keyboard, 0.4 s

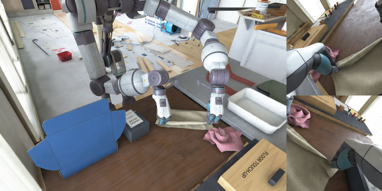R 121 696 661, -3 99 15, 14 15 -98, 0, tips 20 50 155, 26 66 155, 9 55 84. L 387 696 672, 0 100 7, 1 -7 100, 0, tips 21 -48 154, 25 -66 155, 9 -56 78. Base. Camera 736, 2 61 79, 100 -3 0

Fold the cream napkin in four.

R> a2 f13 s8 L> a1 f12 s4 k3
